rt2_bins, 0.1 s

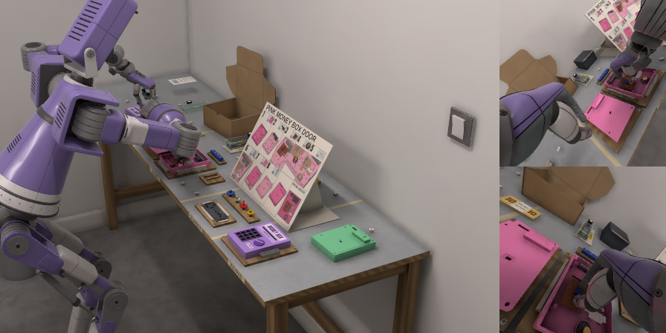R 462 125 37, 0 0 -100, 100 -4 0, 7, tips 15 31 125, 15 61 125, 7 45 63, -10 43 56. L 406 337 171, 0 0 -100, -91 42 0, 4, tips 15 -33 125, 16 -61 126, 7 -44 74, -10 -40 66. Base. Camera -345 -2072 1122, 40 81 -44, 90 -45 0

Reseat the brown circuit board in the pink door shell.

0 128 128 132 128 128 128 233 128 128 128 128 128 128 128 128 128 128 128 128 128 128 128 128 128 128 243 128 128 128 128 128 128 128 128 128 128 128 128 128 128 128
